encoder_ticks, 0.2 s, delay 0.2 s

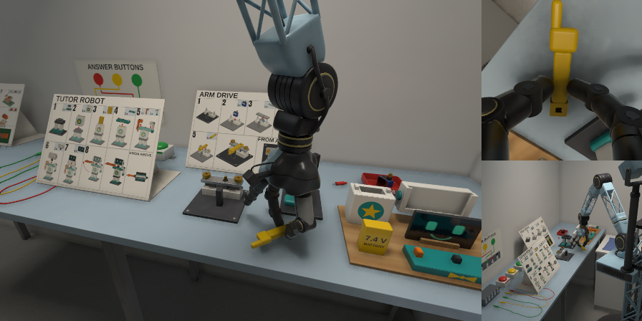R joints 21 37 -2 113 6 30 -86, 620 -222 52, 2 2 -100, 52 86 3, 12, tips 0 -20 175, 30 108 170, 0 15 178, -30 105 171. Torso joints 491. Base. Camera 246 -341 369, 78 48 -41, 53 -85 0
2283,2464,2024,3339,2113,2386,1067,12,0,-20,175,30,108,170,0,15,178,-30,105,171,491,0,0,2048

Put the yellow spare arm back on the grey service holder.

2282,2452,2023,3339,2112,2398,1068,0,0,-9,172,30,108,170,0,-2,171,-30,98,175,491,0,0,2048
